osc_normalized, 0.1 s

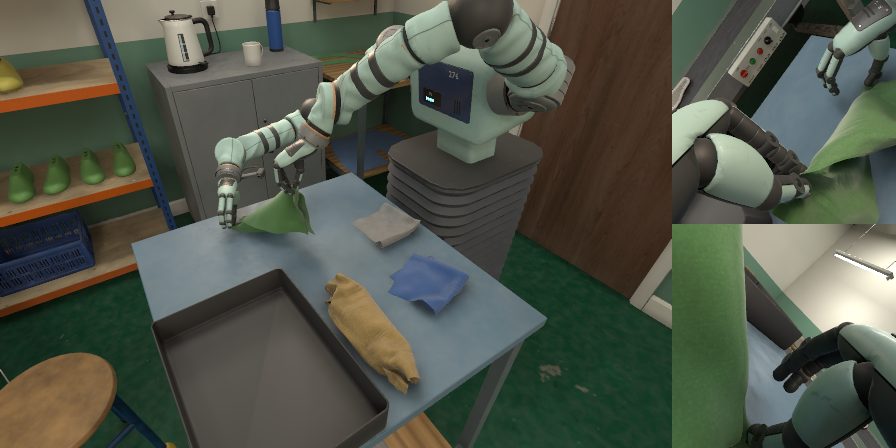R 695 -78 26, 26 46 -85, 42 74 53, 38, tips 12 14 104, 17 65 105, 4 65 105. L 577 41 148, 0 0 -100, -98 18 0, 0, tips 13 -31 105, 18 -41 105, 5 -40 105. Base. Camera 854 686 576, -41 -68 -60, -85 52 -1

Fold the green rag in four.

[0.000, 0.000, 0.000, 0.000, 0.000, 0.000, -0.15, 0.000, 0.000, 0.000, 0.000, 0.000, 0.000, 0.000, 0.000, 0.000, 0.005, -0.034, 0.028, -0.006, -0.007, 0.000, 1.00, 0.000, 0.000, 0.000, 0.000, 0.000, 0.000, 0.000, 0.000, 0.000, 0.000, 0.000, 0.000]
